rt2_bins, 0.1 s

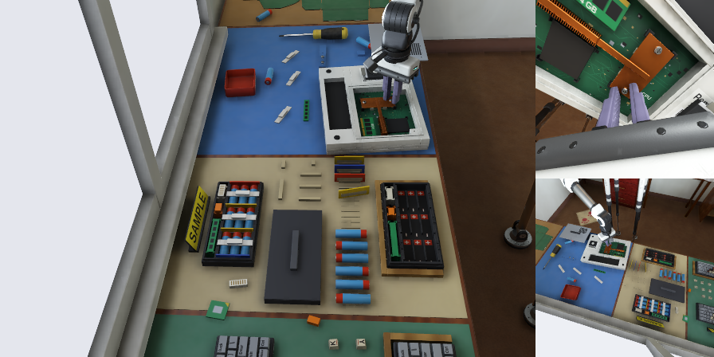R 651 27 804, 1 0 -100, 80 -60 1, 15. Base. Camera 813 1228 1679, 11 -71 -69, -99 -7 -8

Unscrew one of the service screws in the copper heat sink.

0 128 128 128 128 128 128 202 128 128 128
